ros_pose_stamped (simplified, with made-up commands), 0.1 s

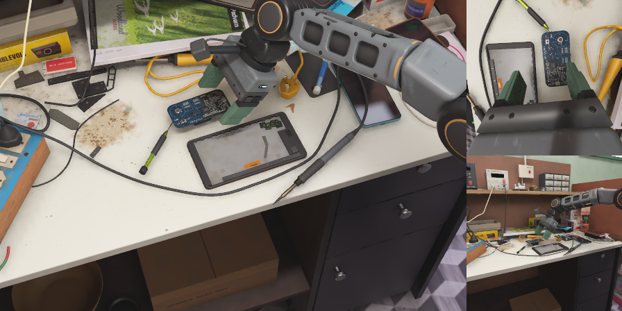R 172 686 66, -38 39 -84, 58 80 11, 70. Camera -476 336 978, 50 25 -83, 45 -89 0
pose: {position: {x: 0.1723, y: 0.6855, z: 0.0662}, orientation: {x: -0.280, y: -0.916, z: -0.138, w: 0.251}}
gripper: {position: 0.0700}

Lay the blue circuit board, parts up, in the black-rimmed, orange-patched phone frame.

pose: {position: {x: 0.1843, y: 0.6934, z: 0.0661}, orientation: {x: -0.284, y: -0.894, z: -0.165, w: 0.304}}
